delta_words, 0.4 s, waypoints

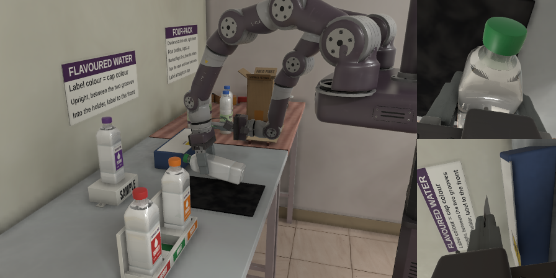R 27 430 1416, -96 0 29, 1 100 0, 0. L -9 476 1108, 15 99 -8, 36 2 93, 59. Base. Camera 544, -1 32 95, 100 2 0

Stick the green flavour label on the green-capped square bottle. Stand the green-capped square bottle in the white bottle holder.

R right 46 up 34 near 79 ccw 4 tipright 4 open 3 L left 23 up 31 away 87 tipaway 5 ccw 10 tipleft 11 close 5 B500500500
